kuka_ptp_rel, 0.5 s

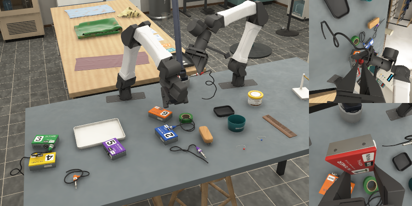R joints 29 21 99 75 58 35, 240 -73 92, -45 35 -82, 24 93 27, 60. L joints 75 -22 123 38 112 -57, 234 37 183, 52 -49 -69, 62 -34 71, 12. Camera 1529 -363 831, -85 12 -51, 17 99 -4

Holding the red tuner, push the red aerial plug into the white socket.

R: GRIP(49.7)
L: PTP_REL {A1 1.58, A2 2.47, A3 -0.52, A4 -2.50, A5 -0.01, A6 -1.37}
L: GRIP(1.6)
